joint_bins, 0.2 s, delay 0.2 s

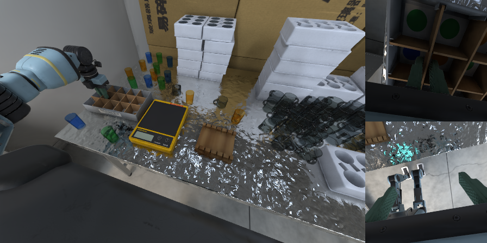R joints 155 61 -81 128 -52 108 -105, 327 -257 323, 0 0 -100, 0 -100 0, 110. L joints 107 59 -76 55 83 -87 -2, 568 580 44, 0 0 -100, 6 -100 0, 14. Torso joints 340. Base. Head 18 52. Camera 208 23 474, 59 19 -79, 30 -95 0

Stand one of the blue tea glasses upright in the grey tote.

128 128 128 128 128 128 128 255 131 129 129 129 127 123 128 32 128 128 128 128 128 128
